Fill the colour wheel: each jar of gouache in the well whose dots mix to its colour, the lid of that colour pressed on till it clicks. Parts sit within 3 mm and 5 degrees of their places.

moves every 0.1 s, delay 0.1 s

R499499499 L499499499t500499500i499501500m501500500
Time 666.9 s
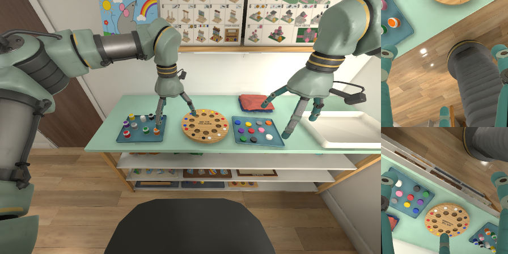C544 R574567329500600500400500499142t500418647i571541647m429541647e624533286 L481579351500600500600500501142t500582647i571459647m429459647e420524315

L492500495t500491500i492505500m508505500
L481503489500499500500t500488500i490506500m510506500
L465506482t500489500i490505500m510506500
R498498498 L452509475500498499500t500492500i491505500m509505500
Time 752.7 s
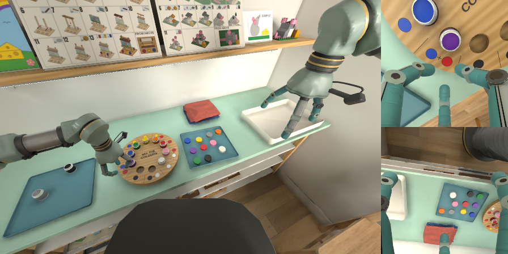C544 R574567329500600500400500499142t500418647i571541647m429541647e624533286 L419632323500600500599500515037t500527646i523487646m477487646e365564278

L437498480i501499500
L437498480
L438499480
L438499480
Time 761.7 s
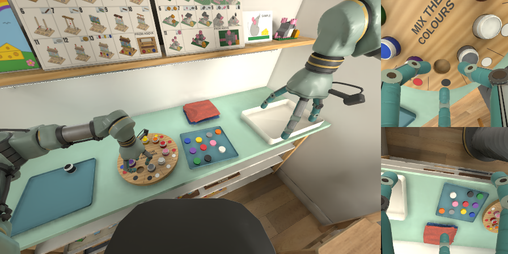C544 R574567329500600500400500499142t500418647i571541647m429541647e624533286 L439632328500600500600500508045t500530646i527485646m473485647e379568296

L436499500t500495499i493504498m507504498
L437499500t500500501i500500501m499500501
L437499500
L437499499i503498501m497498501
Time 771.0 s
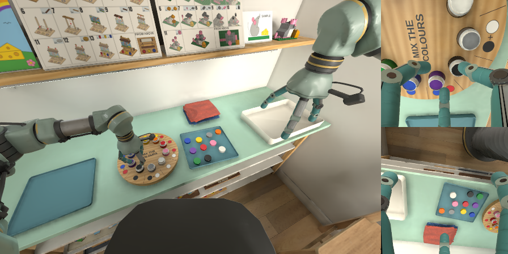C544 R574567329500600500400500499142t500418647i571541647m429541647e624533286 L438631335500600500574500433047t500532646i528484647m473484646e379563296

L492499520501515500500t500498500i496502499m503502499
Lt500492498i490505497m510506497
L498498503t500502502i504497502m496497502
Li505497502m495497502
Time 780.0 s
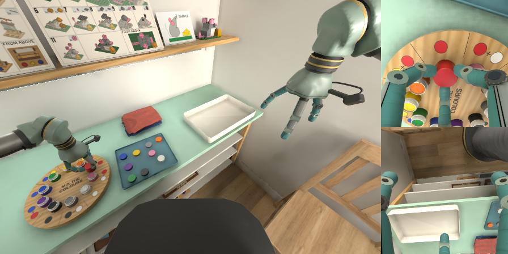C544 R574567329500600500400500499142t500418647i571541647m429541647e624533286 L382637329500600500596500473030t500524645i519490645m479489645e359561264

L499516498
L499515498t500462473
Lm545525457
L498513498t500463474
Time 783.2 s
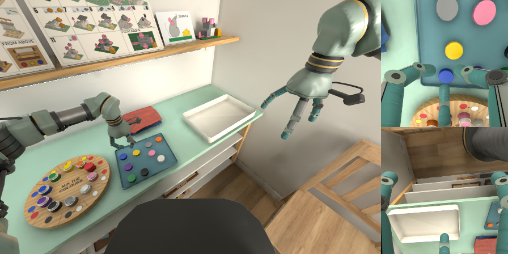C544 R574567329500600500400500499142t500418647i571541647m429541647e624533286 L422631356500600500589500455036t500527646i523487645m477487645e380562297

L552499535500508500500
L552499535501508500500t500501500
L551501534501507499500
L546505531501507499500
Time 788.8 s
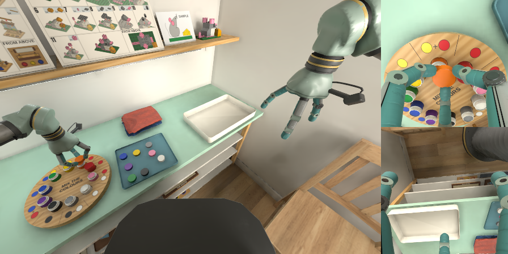C544 R574567329500600500400500499142t500418647i571541647m429541647e625533287 L372630334500600500592500539030t500522645i519489645m477489646e359560265

hold
hold
L500498499
hold
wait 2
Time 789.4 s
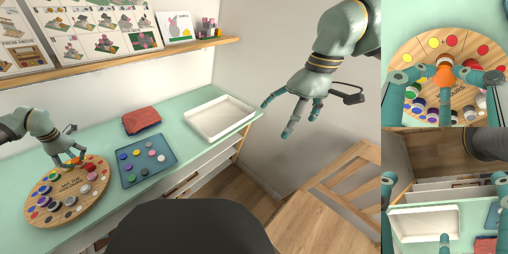C544 R574567329500600500400500499142t500418647i571541647m429541647e624533286 L369630332500600500591500541030t500522645i519489645m477489646e358560263

hold
L502498500
hold
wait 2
L501505500
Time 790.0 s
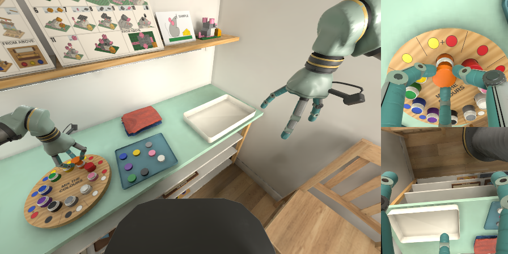C544 R574567329500600500400500499142t500418647i571541647m429541647e624533286 L369630333500600500591500541030t500522645i519489645m477489646e358560264

L502511501
L502514500
L501512500
L500509499i482510491m521510490
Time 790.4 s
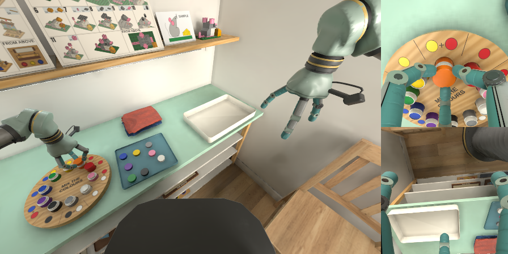C544 R574567329500600500400500499142t500418647i571541647m429541647e624533286 L370634333500600500591500541030t500522645i519489645m477489646e359561264

L500507499
hold
hold
hold
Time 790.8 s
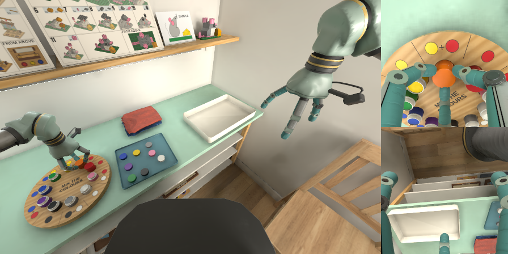C544 R574567329500600500400500499142t500418647i571541647m429541647e624533286 L370636333500600500591500541030t500522645i520489645m478488646e359562265

L500506498t500476488i470517479m533519479
L500511498t500464475i457524459m545526458
L500515498t500461472i455525454m547527453
L499517497i456524456
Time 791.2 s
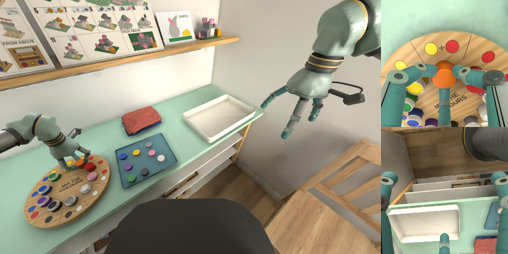C544 R574567329500600500400500499142t500418647i571541647m429541647e624533287 L369637334500600500591500541028t500521645i519490644m479487645e359562265

L499516497t500462472
hold
Lm546529455
hold
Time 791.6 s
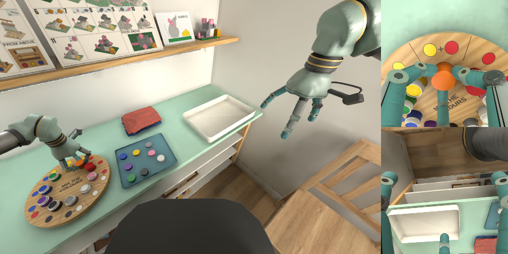C544 R574567330500600500400500499142t500418647i571541647m429541647e623533287 L369638334500600501591500541028t500520644i520492644m480485644e358563266

hold
L499506498
L499499498t500471482i462518471m537526470
L499498498t500489495i485507493m515511493
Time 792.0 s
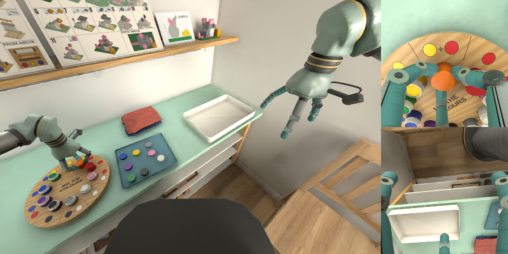C544 R574567330500600500400500499142t500418647i571541647m429541647e623533287 L369638334500600500591500541028t500519644i521493643m482482644e359563266

Lt500501500i499498501m499502501
Lt500502500i500497500m497501500
Lt500502500i501497500m496500500
Lt500503500i501497500m496499500
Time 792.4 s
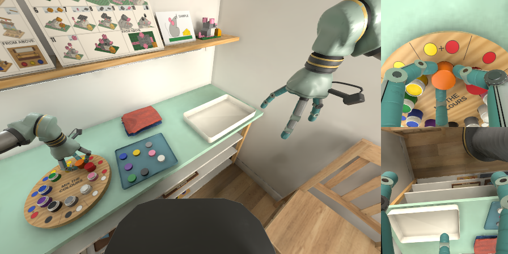C544 R574567329500600500400500499142t500418647i571541647m429541647e624533287 L370638333500600500591500541033t500523644i523492644m480482645e359563265

Lt500512501i508491501m489498501
Lt500514502i510489502m490499501
Lt500510502i508492502m492500501
Li503496501
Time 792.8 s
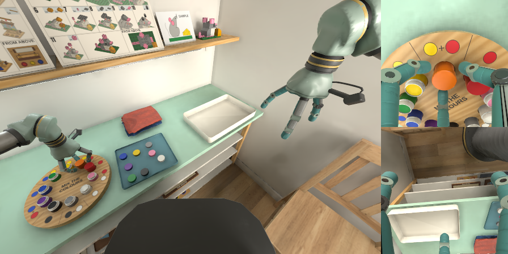C544 R574567329500600500400500499142t500418647i571541647m429541647e624533286 L370638333500600500591500541053t500535646i530484646m471481646e359563265

L501496499
L501484499
L502473500
L511474504
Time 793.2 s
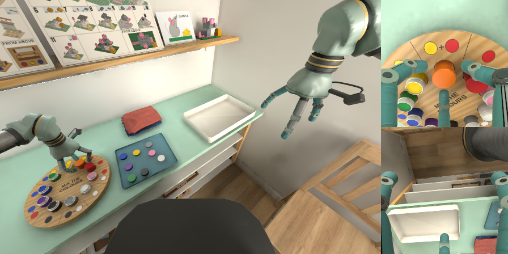C544 R574567329500600500400500499142t500418647i571541647m429541647e624533286 L370636333500600500591500541057t500537647i532481646m469481646e359562265

L523485507
L539496513
L550499517t500496500i497502500m503503500
L557499520t500495500i496503500m504503500
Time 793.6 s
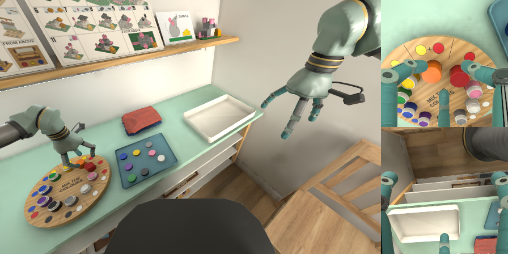C544 R574567329500600500400500499142t500418647i571541647m429541647e624533287 L378631336500600500591500541057t500537647i532481646m469481646e360561267

L559498520t500495500
L560498520t500499500i500501500m501500500
L560498520t500490497i489507496m512507496
L559499520t500499500i498501500m501501500
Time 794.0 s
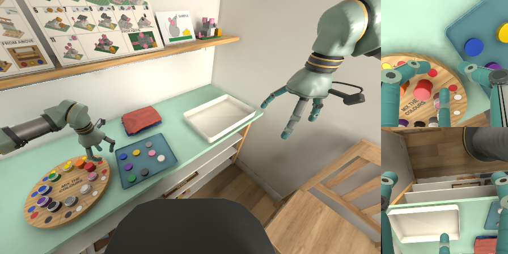C544 R574567329500600500400500499142t500418647i571541647m429541647e624533286 L398631343500600500591501541048t500532647i528484646m472484646e366563279

L558500520t500491498i489506497m510506497
L556502519t500504501i503498502m496498502
L551505517
L538510513
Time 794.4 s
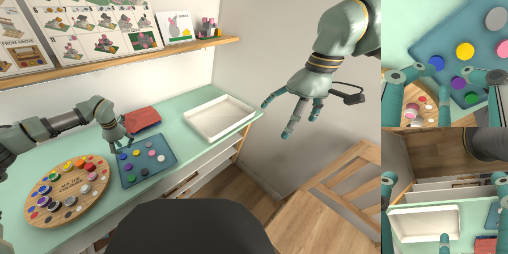C544 R574567329500600500400500499142t500418647i571541647m429541647e624533286 L418631350500600500591501541035t500527646i522488645m478487645e376565292

L524513508t500502501i503498501
L511510503
L504505500
hold
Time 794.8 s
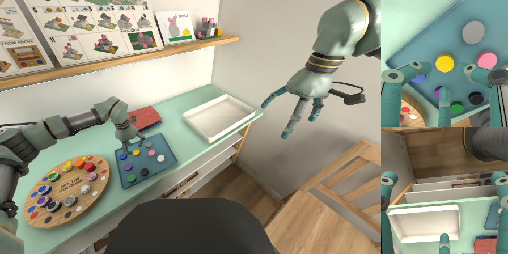C544 R574567329500600500400500499142t500418647i571541647m429541647e624533286 L427635353499600500591501541044t500531647i526485647m474485647e383568299

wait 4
L499499499
hold
hold
L499511499
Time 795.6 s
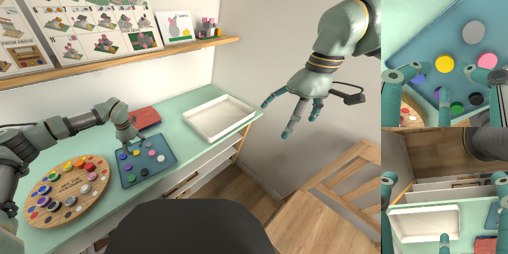C544 R574567329500600500400500499142t500418647i571541647m429541647e624533286 L427636353500600500591500541044t500530647i526485647m474485647e383568299

L500522499
L500528499
L500523499
L500515499
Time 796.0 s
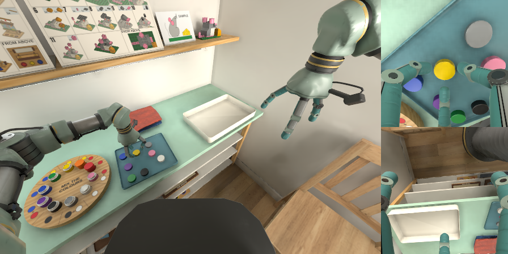C544 R574567329500600500400500499142t500418647i571541647m429541647e624533286 L427643353500600500591500541044t500530647i526485647m474485647e383572299

L500509498
L500503499
hold
hold
